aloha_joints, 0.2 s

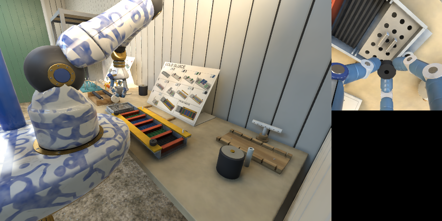R joints -3 53 68 104 -56 63 -5, 357 352 102, 0 1 -100, -12 99 1, 20, tips 0 -18 145, 16 9 146, -15 9 146. Torso joints 578. Base. Camera 28 -426 348, 60 71 -38, 77 -63 4
[-0.057, 0.931, 1.179, 1.820, -0.978, 1.100, -0.089, 0.14, 0.000, -0.018, 0.145, 0.016, 0.009, 0.146, -0.015, 0.009, 0.146, 0.578, 0.000, 0.000, 0.000]

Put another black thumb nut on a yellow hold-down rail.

[0.090, 0.969, 1.268, 1.884, -1.040, 1.147, -0.516, 0.03, 0.000, -0.007, 0.140, 0.001, 0.001, 0.137, 0.000, 0.000, 0.137, 0.579, 0.000, 0.000, 0.000]
